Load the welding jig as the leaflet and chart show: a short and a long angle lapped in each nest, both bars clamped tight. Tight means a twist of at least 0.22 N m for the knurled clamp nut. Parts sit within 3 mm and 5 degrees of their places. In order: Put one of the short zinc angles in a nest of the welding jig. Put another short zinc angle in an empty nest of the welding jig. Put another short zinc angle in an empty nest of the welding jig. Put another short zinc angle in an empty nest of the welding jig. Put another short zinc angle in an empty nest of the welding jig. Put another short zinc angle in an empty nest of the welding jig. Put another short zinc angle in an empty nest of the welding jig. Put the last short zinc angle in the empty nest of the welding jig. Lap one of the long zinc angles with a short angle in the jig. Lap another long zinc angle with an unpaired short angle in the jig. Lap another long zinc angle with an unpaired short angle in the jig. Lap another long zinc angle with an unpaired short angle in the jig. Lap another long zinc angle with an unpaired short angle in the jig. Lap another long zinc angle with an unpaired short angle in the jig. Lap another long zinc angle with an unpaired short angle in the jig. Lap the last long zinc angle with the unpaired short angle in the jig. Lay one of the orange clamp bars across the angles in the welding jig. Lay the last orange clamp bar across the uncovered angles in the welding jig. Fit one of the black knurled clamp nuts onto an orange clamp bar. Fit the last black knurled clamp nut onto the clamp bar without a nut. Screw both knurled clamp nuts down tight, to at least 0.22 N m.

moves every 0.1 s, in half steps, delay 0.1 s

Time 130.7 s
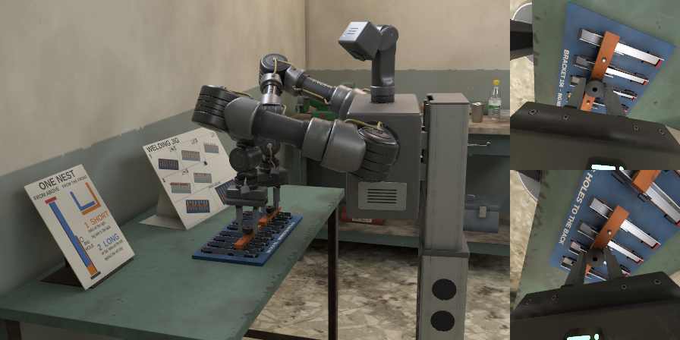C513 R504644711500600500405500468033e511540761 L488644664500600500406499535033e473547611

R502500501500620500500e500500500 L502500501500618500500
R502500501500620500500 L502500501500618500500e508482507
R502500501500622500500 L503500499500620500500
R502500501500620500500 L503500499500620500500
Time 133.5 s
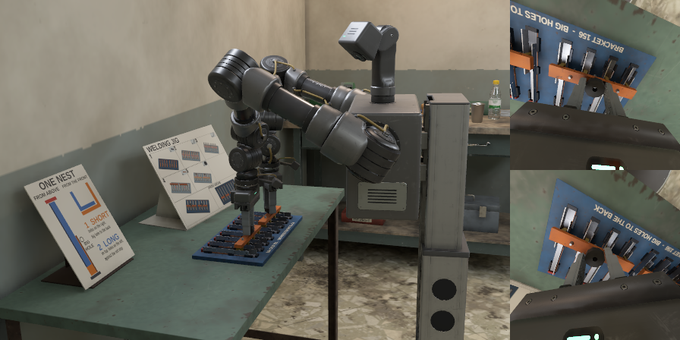C513 R504645711500600500538500407043e511542762 L488645664500600500479500402033e484529621

R500498500500404500500 L500500500500408500500
R500498500500386500500 L501500498500390500500
R500500500500380500500e500498500 L500500500500382500500e488512491
R500500500500380500500 L500500500500380500500
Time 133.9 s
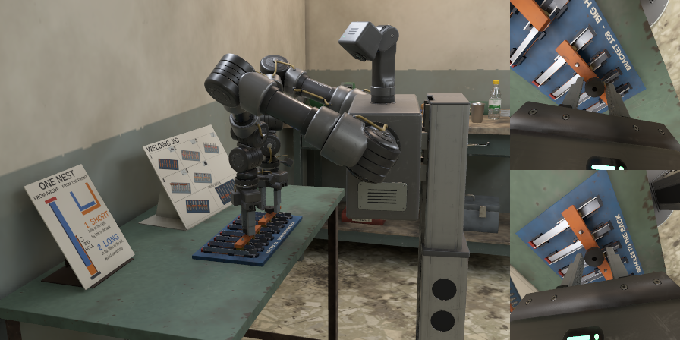C513 R504644711500600500587500452042e511541762 L488645664500600500543500410042e482531619

R500500500500380500500 L500500500500380500500
R500500500500380500500e501498498 L501500498500382500500
R500500500500378500500 L500500500500380500500
R500500500500378500500 L500500500500380500500e492512493
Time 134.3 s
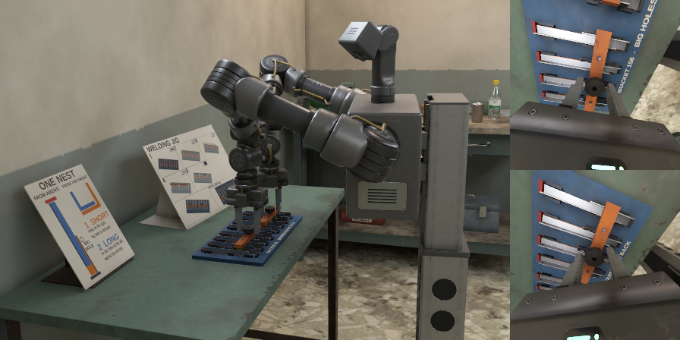C513 R504644711500600500594500534042e511541762 L488645664500600500596500472042e479535617

R502500501500378500500 L500498500500380500500
R500500500500380500500e500496500 L500500500500382500500
R500500500500380500500 L500500500500382500500
R500500500500378500500 L500500500500380500500
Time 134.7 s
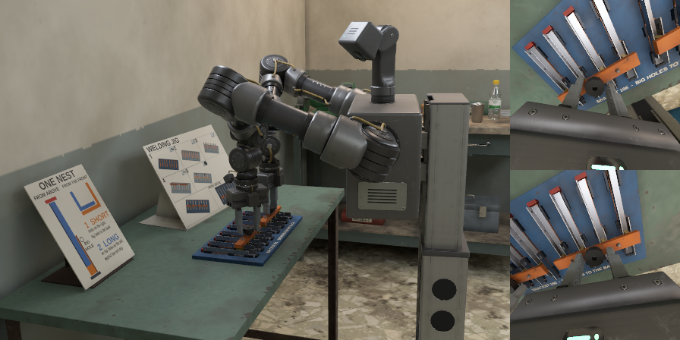C513 R504645711500600500536500593042e511541762 L488645664500600500585500553042e477538615

R501500498500378500500e500496500 L500500500500380500500e493514495
R500500500499378502500 L500500500498380499500
R500498500499380502500 L500500500500382500500
R500500500500378500500e500498500 L503500499500380500500
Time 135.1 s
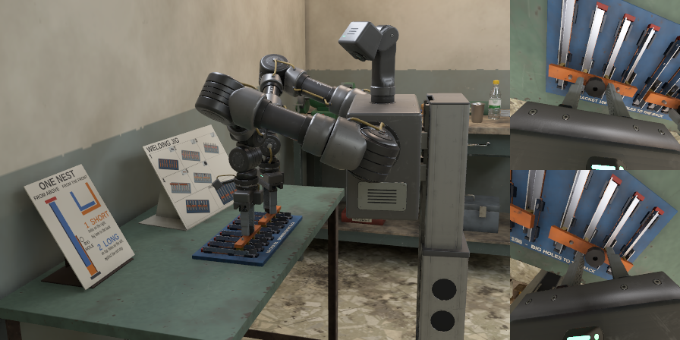C513 R504645711500600500454500589042e511541761 L488644664500600500517500599042e476541614

R500500500500378500500 L501500498500380500500
R500500500500378500500 L500500500500380500500e496510499
R500500500500378500500 L500502500500380500500
R500500500500380500500e500496496 L500500500500382500500
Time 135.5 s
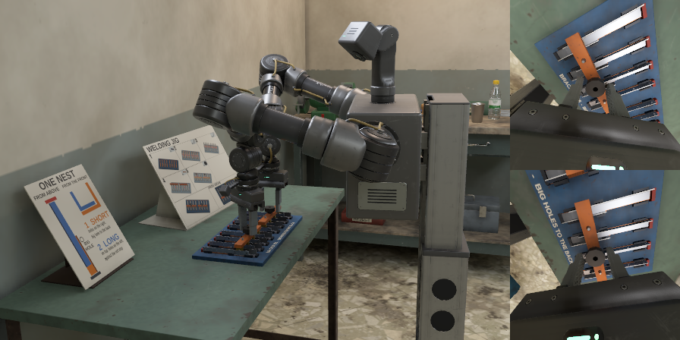C513 R504645711500600500402500522042e511541762 L488645664500600500437499577042e474545612

R500500500500380500500 L500500500500380500500
R500500500500380500500 L500500500500382500500
R500500500500378500500e501498498 L500500500500382500500e495516496
R500500500500382500500 L500500500500384500500
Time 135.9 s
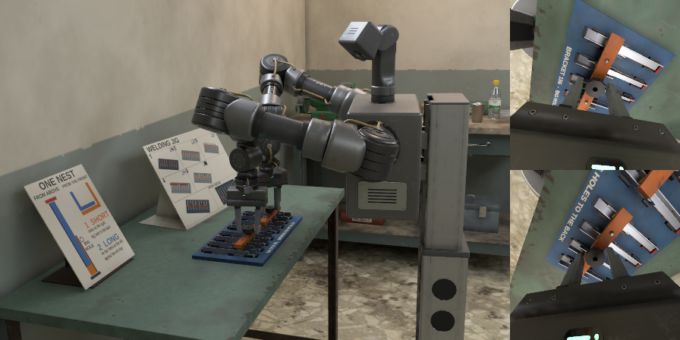C513 R504645711500600500419500441042e511541762 L488645664499600500400499505042e473548611

R502498501500388500500 L502500501500390500500
R501498498500416500500 L502500501500418500500
R500500500502448501500 L500500500500450500500e497504497
R500500500500476500500 L500500500501478498500
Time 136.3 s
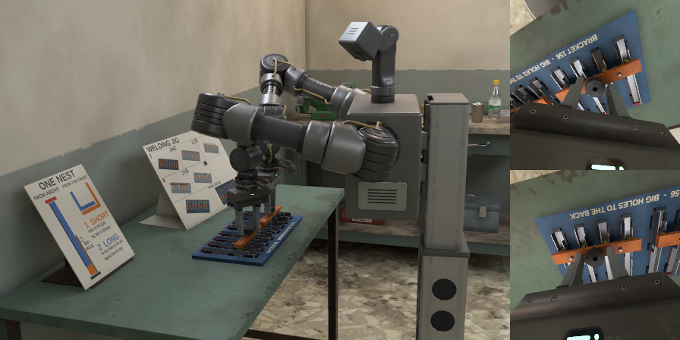C513 R504644711500600500474500403042e511540762 L488645664499600500419499442042e472552611

R502500501500492500500 L501500498500492500500
hold
R500500500
hold
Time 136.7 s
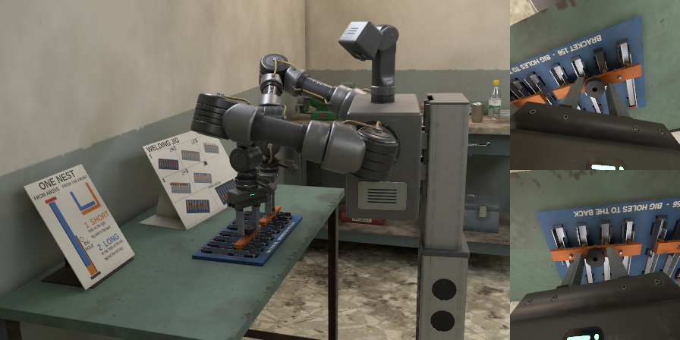C513 R504644711500600500481500402042e511540761 L488645664499600500423499437042e472552611

R500500500500500500486 L500500500500500500486
hold
hold
hold
hold
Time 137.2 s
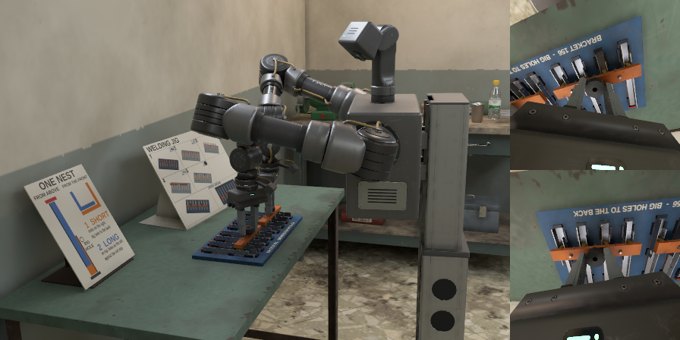C513 R504644711500600500481500402032e511540761 L488645664500600500423500437033e472552611

L500500500500500500494
R500500500500508500495 L500500500500508500500
R500500500500520500500 L500500500500520500500
R500500500500548500500 L500500500500546500500
R500500500500580500500e501496496 L500500500500578500500e505482504
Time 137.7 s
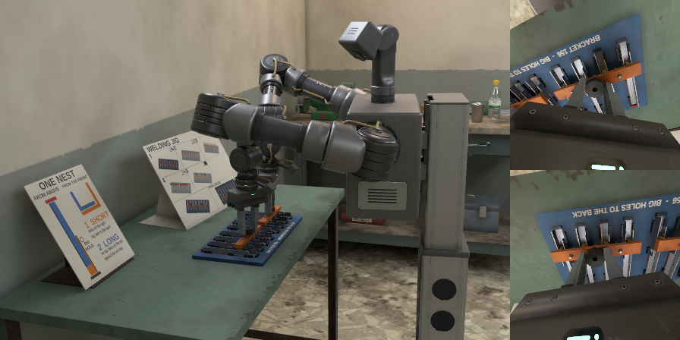C513 R504644711500600500475500403032e511540761 L488645664500600500419500441032e472551611

R500500500500604500500 L500500500500604500500
R500500500500618500500 L500500500500616500500
R500500500500622500500e500500500 L502500501500620500500
R502500501500622500500 L502500501500620500500
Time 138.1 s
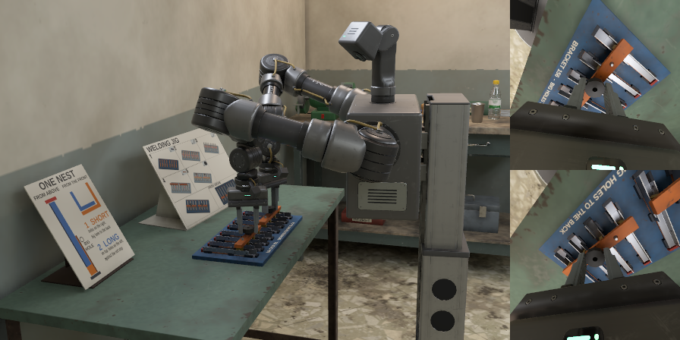C513 R504645711500600500420500439032e511541761 L488645664500600500400500503032e473548611

R502500501500620500500 L502500501500620500500e508482507
R502500501500620500500 L502500501498618499500
R502500501500620500500e500498500 L502500501500618500500
R502500501500622500500 L503500499500618500500
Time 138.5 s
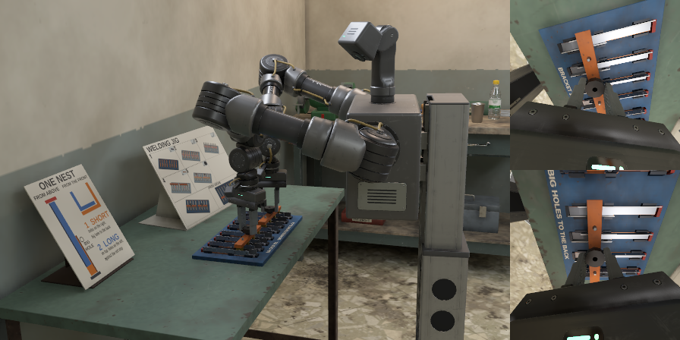C513 R504645711500600500402500521032e511541761 L487645664500600500436500577032e474545612

R502500501500620500500 L503500499500618500500e508480507
R504500501500620500500 L503500499500618500500
R504500501500622500500e500498500 L503500499500622500500
R504500501500622500500 L503500499500620500500
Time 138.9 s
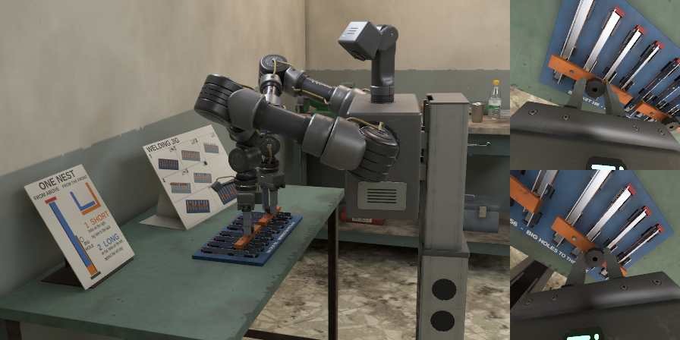C513 R504645711500600500451500587032e511541761 L487645664500600500514500599032e475542614

R504500500500622500500 L503500499500620500500
R504500500500622500500e500500500 L503500497500620500500e512482509
R504500500498622499500 L503500497500620500500
R504500500498620499500 L503500497500620500500
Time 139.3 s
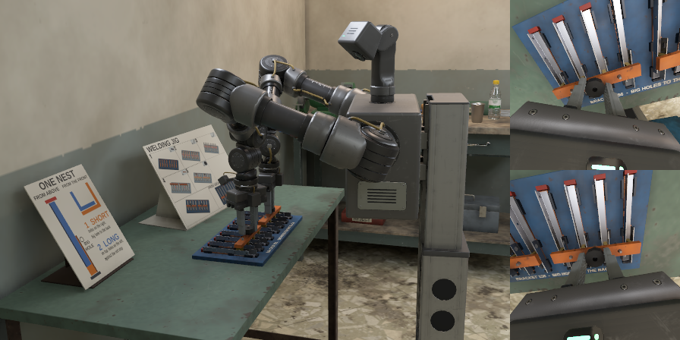C513 R504645711500600500535500594032e511541761 L488645665500600500584500555032e477538615

R503500499500620500500e499500502 L501500496500620500500
R503500499500622500500 L501500496500620500500
R503500499500622500500e501498498 L501500496500620500500e513480512
R503500499500620500500 L501500496500618500500
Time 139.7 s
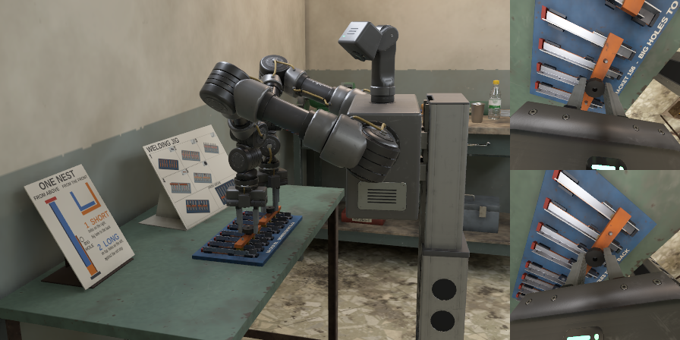C513 R504645711500600500594500535032e511541762 L488645665501600500596499473032e479535617

R503500499500620500500 L501500498499618502500
R503500499500622500500e500500500 L501500498499618502500
R501500498500622500500 L499500497500618500500
R501500498500618500500 L499500497500616500500e513482512
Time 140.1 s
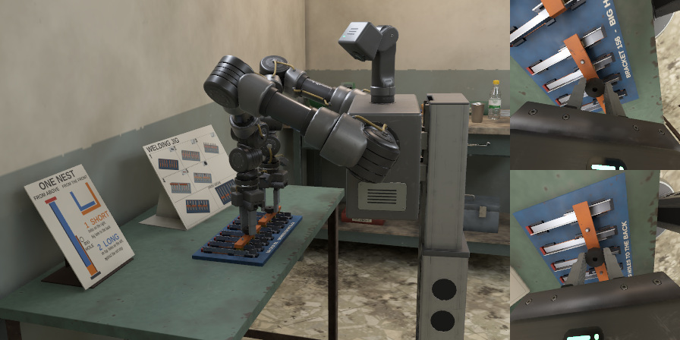C513 R504645711500600500588500453032e511541762 L488645664500600500545500411032e482532620

R501500498500598500500 L499500497500596500500
R501500498500568500500 L499500497500566500500
R501500498500536500500 L500498500500536500500
R501500498500514500500 L500498500500514500500
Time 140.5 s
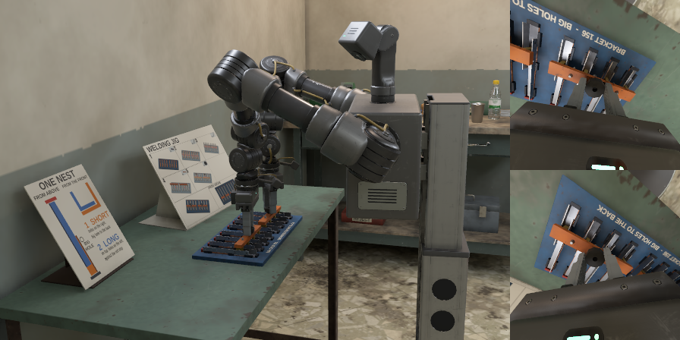C513 R504645711500600500538500408032e510542762 L488645664500600500479500402032e484529621

hold
hold
hold
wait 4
R501500498500486500514e501494498 L500496500500488500514
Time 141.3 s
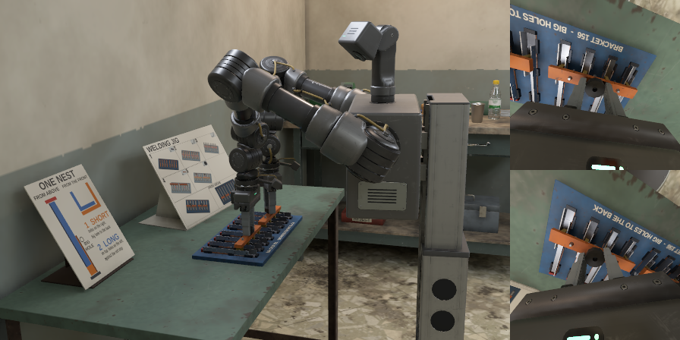C513 R504645711500600500532500405032e510542762 L488645664500600500473500404032e484529622

R501500498500468500510 L500496500500470500509
R501500498500434500500 L500496500500436500500
R501500498500404500500e500498500 L500496500500406500500e491508490
R500500500500386500500 L501500498500388500500
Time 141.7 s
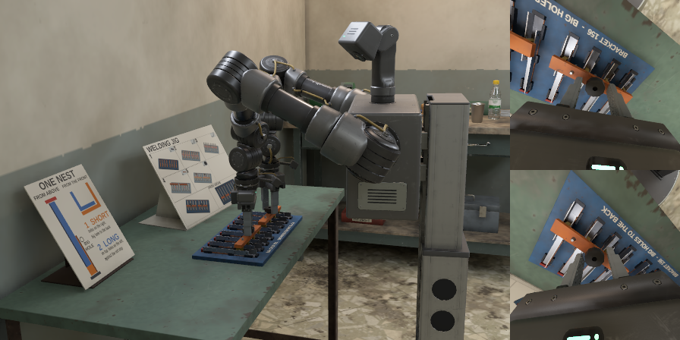C513 R504645711500600500561500421042e511542762 L488644664500600500504500400041e483530621

R499500502500382500500 L499502497500384500500
R500500500500380500500e500496500 L500502500500380500500e489514489
R500500500500380500500 L500500500500382500500
R500498500500378500500 L500498500500380500500
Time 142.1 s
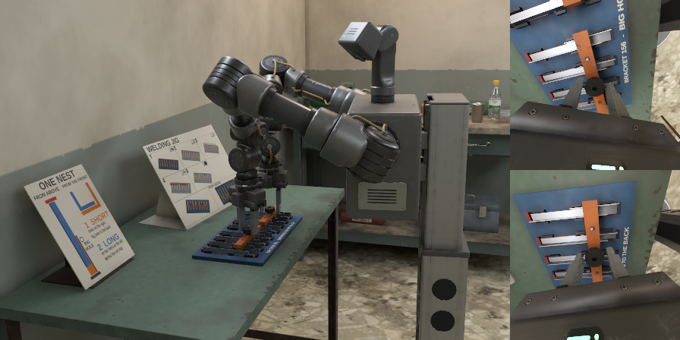C513 R504645711500600500600500492042e511542762 L488645664500600500577500436041e481533618

R500500500500380500500e500498500 L502500501500382500500
R500500500500378500500 L500502500500380500500
R500500500500378500500 L500500500499380502500e490514492
R500500500500378500500 L501500498500380500500
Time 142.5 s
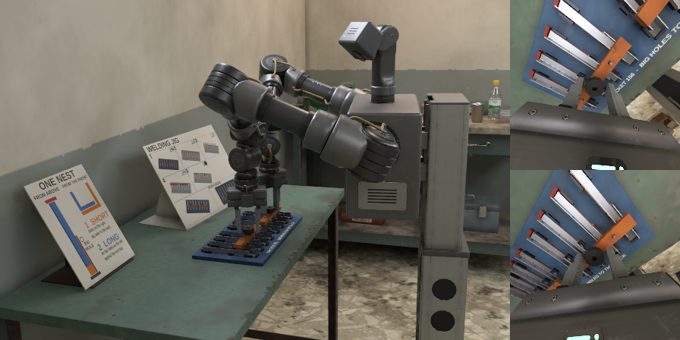C513 R504645711500600500571500570042e511541761 L488645664500600500599500514041e478536616

R500500500500378500500e501496498 L502500501500380500500e493512495
R500500500500380500500 L500500500500382500500
R500498500500378500500 L500500500500382500500
R500500500500378500500e500498500 L501500498500380500500
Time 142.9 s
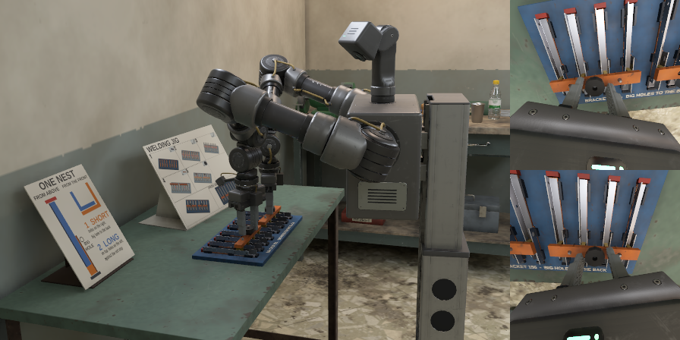C513 R504645711500600500494500600042e511541761 L488645664500600500556500583041e477539615

R500500500500378500500 L500500500500380500500
R501500498500378500500 L500500500500380500500e494514498
R503500499500380500500 L500500500500380500500
R502500501500378500500e502496501 L502500501500380500500
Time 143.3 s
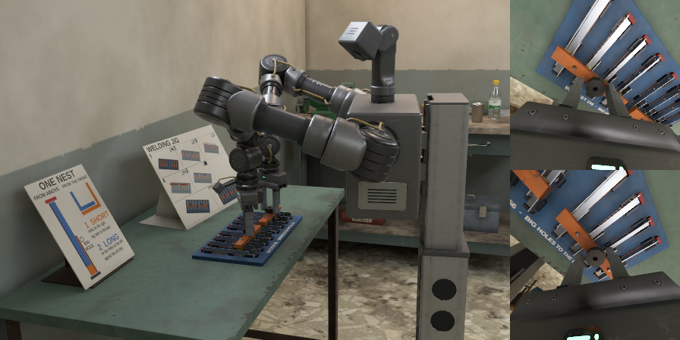C513 R504645711500600500420500561042e511541761 L488645664500600501475499597041e475543613

R500500500500378500500 L502500501500382500500
R500500500500378500500 L501500498498380499500e494514498
R500500500500378500500 L500500500500380500500
R500500500500380500500e502496501 L500500500500382500500
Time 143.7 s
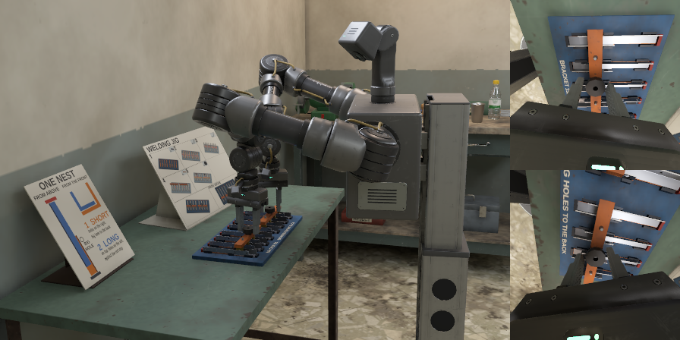C513 R504645711500600500402500479042e511541761 L488645664500600500411500545041e473547612

R500500500500380500500 L500500500500380500500
R500498500500382500500 L500500500500382500500e495512496
R500498500500388500500 L500500500500392500500
R500500500500416500500 L500500500500418500500
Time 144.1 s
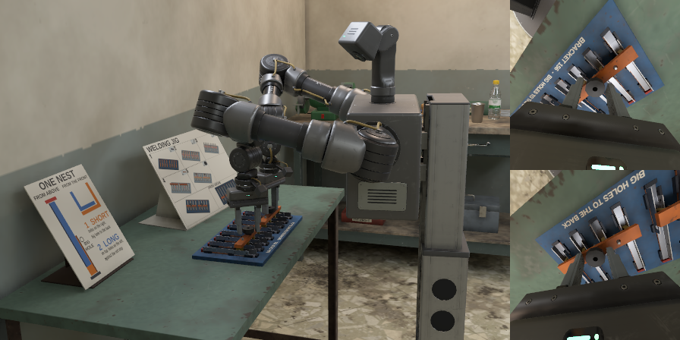C513 R504645711500600500450500414042e511540761 L488645664500600500406500465041e472550611

R500500500500448500500 L500500500500448500500
R500500500500476500500 L500500500500478500500
Re500494494
L500500500500500500500
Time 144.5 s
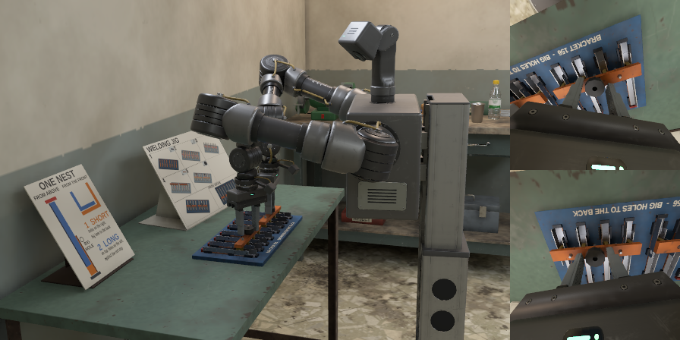C513 R504645711500600500481500402042e511541762 L488645664500600500422500437041e472552611

hold
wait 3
R498500499 L503500499
hold
hold
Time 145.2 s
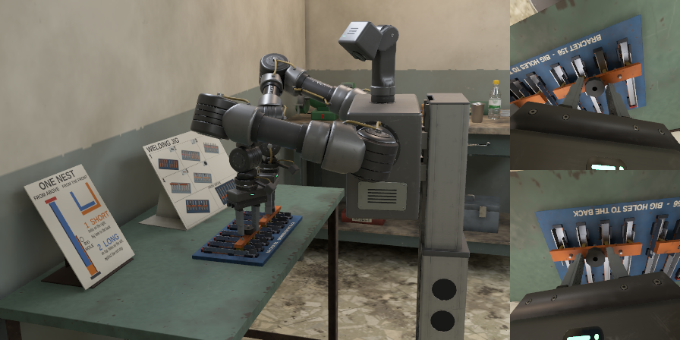C513 R504645711500600500481500402042e511540761 L488645664500600500422500437041e472552611

hold
R500500500500500500486 L500500500500500500486
hold
hold
hold
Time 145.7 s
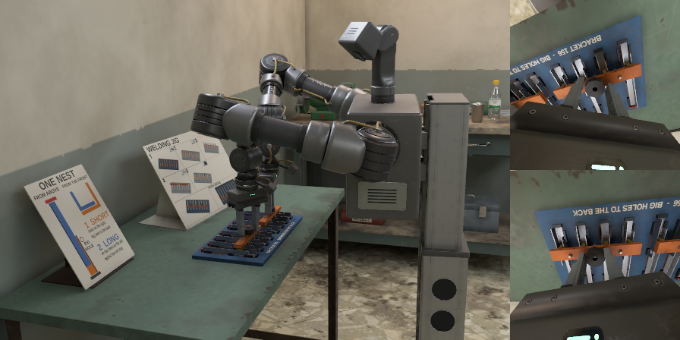C513 R504645711500600500481500402032e511540761 L488645664500600500422500437033e472552611

hold
R500500500500500500496 L500500500500500500494
R500500500500508500500 L500500500500506500500
R500500500500520500500 L500500500500518500500
R500500500500546500500 L500500500500546500500
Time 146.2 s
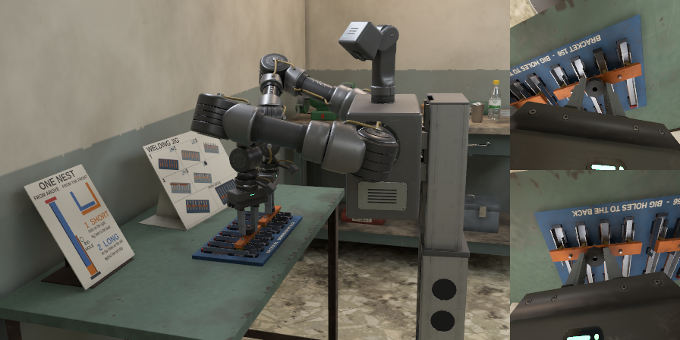C513 R504645711500600500478500403031e511540761 L488645664500600500420500439032e472552611

R500500500500580500500 L500500500500580500500e505486504
R500500500500606500500 L500500500500604500500
R500500500500618500500e500498500 L500500500500614500500
R500500500500622500500 L502500501500618500500
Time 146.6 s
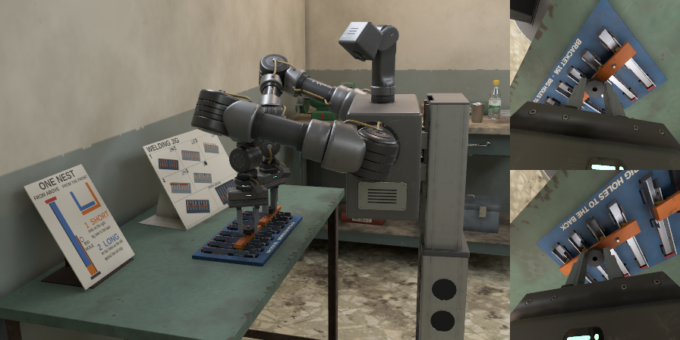C513 R504645711500600500427500431031e511541761 L488645664500600500400500492032e472550611

R501500498500622500500 L502500501500620500500e508480507
R501500498500620500500 L502500501500620500500
R501500498500622500500e499498502 L502500501500620500500
R500500500500622500500 L502500501500620500500
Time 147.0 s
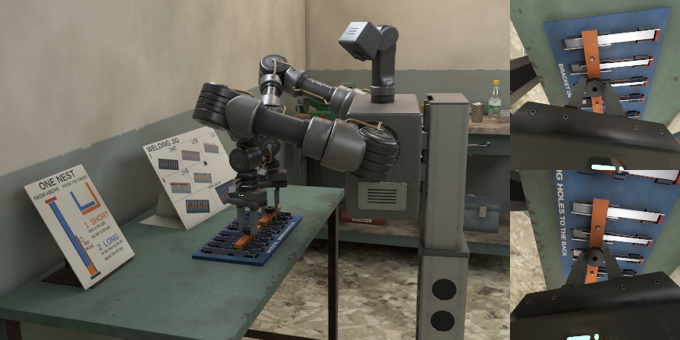C513 R504645711500600500401500510031e511541761 L487645664500600500428500570032e473546612

R500500500500620500500 L503500499500620500500e508482507
R500500500500622500500 L503500499500620500500
R500500500500624500500e501498498 L504500500500620500500
R500500500500622500500 L503500499500620500500
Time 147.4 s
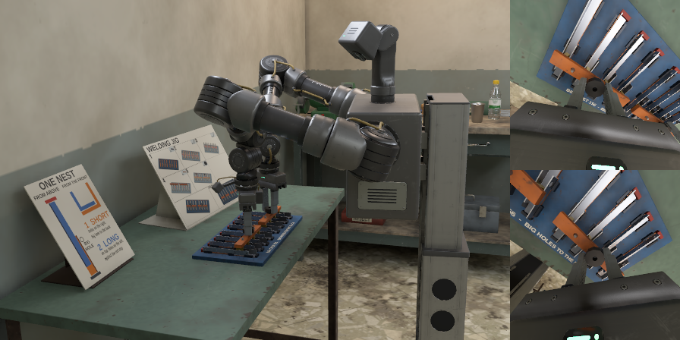C513 R504645711500600500442500582031e510541761 L487645664500600500504500600032e475543613

R500500500500622500500 L503500499500620500500e511480511
R500500500500622500500 L503500497498620499500
R500500500500622500500e500498500 L503500497498620499500
R500500500500620500500 L503500497500620500500
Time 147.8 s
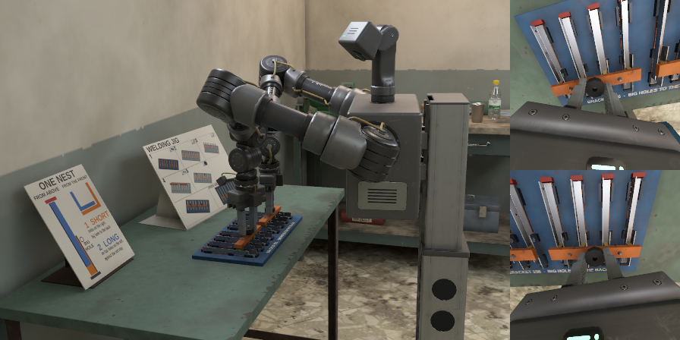C513 R504645711500600500524500597031e510542762 L488645665500600500577500563032e477539615

R500500500500622500500 L503500497500620500500
R500500500500622500500e500500500 L501500496499620502500e514482514
R500500500500620500500 L501500496499618502500
R500500500500622500500 L501500496499620502500
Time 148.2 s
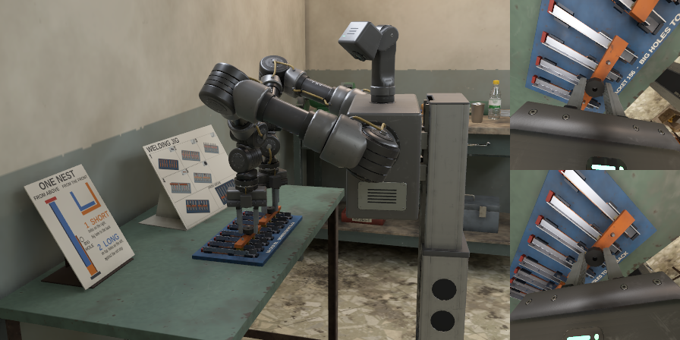C513 R504645711500600500589500546031e511542762 L488645665500600501599500485032e478536616

R500500500500624500500e500500500 L501500496498620499500e514482514
R500500500500622500500 L501500496500620500500
R500500500500620500500 L501500498499620502500
R500500500500620500500e500500500 L499500497499618502500
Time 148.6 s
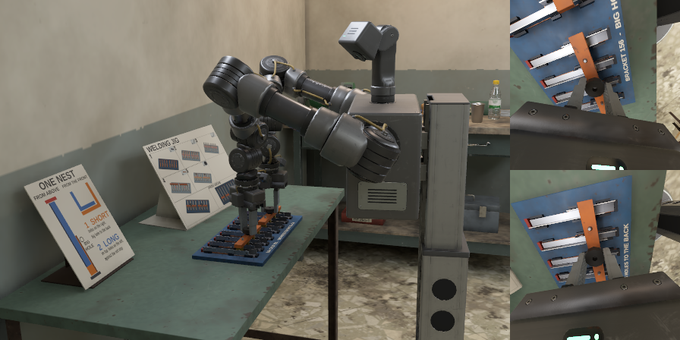C513 R504645711500600500593500462031e511542762 L488645664500600500554500416032e481533619

R500500500500618500500 L499500497500616500500
R500500500500598500500 L499500497500594500500e514486514
R500500500500566500500 L499500497500564500500
R502500501500536500500 L501500498500534500500
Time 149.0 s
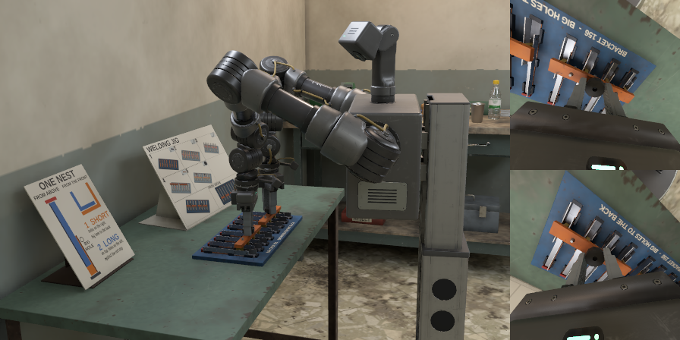C513 R504645711500600500542500409031e510542762 L488645664500600500484500401032e483530621

L500500500500514500500
R502500501500504500500
hold
hold
R500500500500486500514 L500500500500488500514
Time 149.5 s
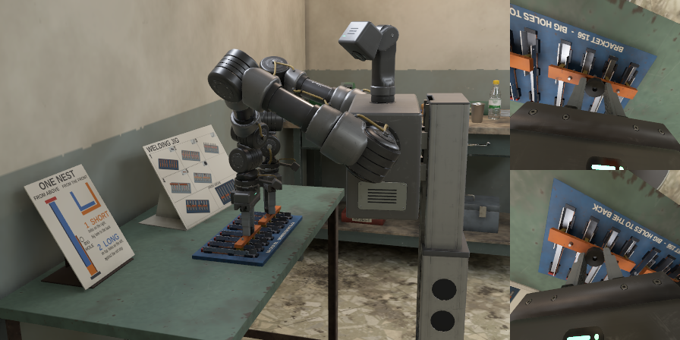C513 R504645711500600500532500405031e511542762 L488645664500600500474500403032e484529622

R500500500500466500511 L500500500500470500510
R500500500500432500500e500494494 L500500500500438500500
R500500500500402500500 L500500500500408500500
R501498498500384500500 L499500497500390500500
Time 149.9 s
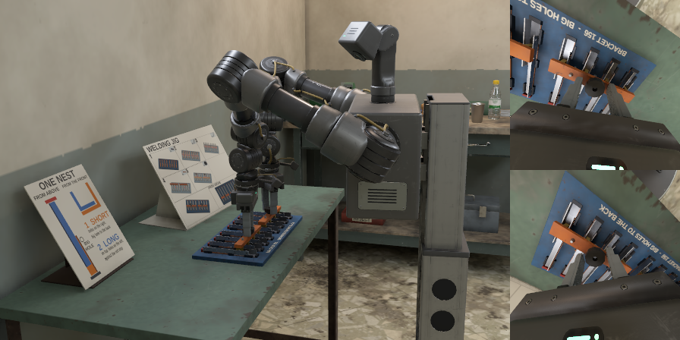C513 R504645711500600500554500416042e511542762 L488645664500600500495500400046e483530621

R501498498500378500500 L500500500500382500500
R500500500502376501500e500496496 L500500500500382500500e491514494
R500500500502378501500 L500500500500382500500
R500500500500376500500 L500500500500380500500
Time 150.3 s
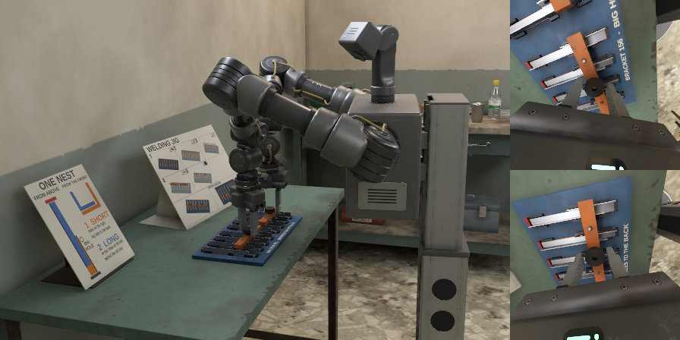C513 R504645711500600500599500483042e511542762 L488645664500600500568500427042e480533618

R500500500500378500500e500498500 L502500501500382500500
R500500500500376500500 L500500500500380500500
R500500500500378500500 L500500500500382500500e492512493
R502500501500376500500 L501500498500382500500
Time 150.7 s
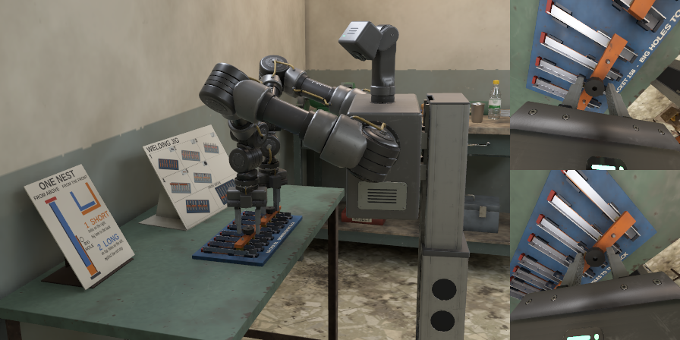C513 R504645711500600500576500565042e510541762 L488645664500600500600500503042e478537616

R500500500500376500500e501496498 L500500500500382500500
R500500500500376500500 L500500500500382500500
R500500500500378500500 L502500501500382500500
R500500500500378500500e500498500 L500500500500382500500e493514495
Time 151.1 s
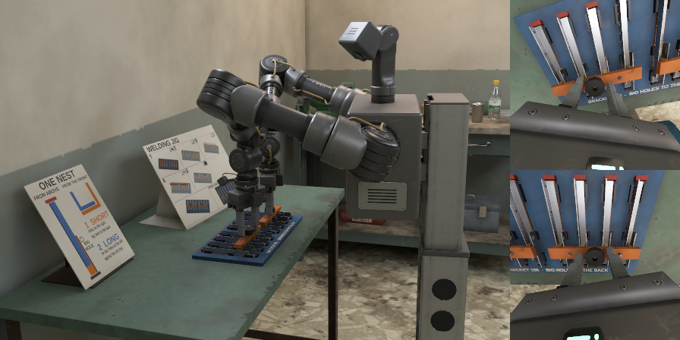C513 R504645711500600500499500600042e510541761 L488645664500600500565500576042e476540614

R500500500500376500500 L500500500500382500500
R500498500500378500500 L500500500500384500500
R501500498500378500500e502498501 L501500498500382500500e493516497
R501500498500378500500 L501500498500382500500
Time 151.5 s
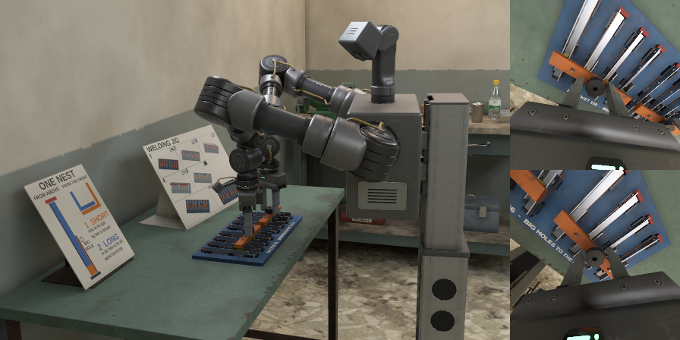C513 R504645711500600500423500564042e510541761 L488645664500600500487499599042e475544613

R500500500500386500500 L502500501500382500500
R502500501500414500500e502496501 L500500500500384500500e494514498
R500500500500446500500 L500500500500392500500
R500498500500476500500 L500500500500420500500
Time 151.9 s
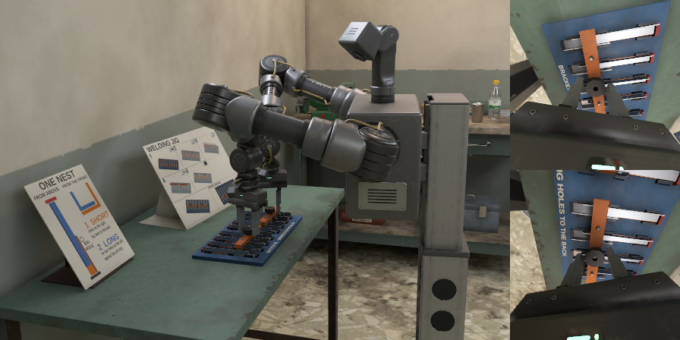C513 R504645711500600500400500493042e511541761 L488645664500600500418499557042e473547612

R500498500500492500500 L500500500501450498500
R500500500 L500500500500476500500
hold
hold
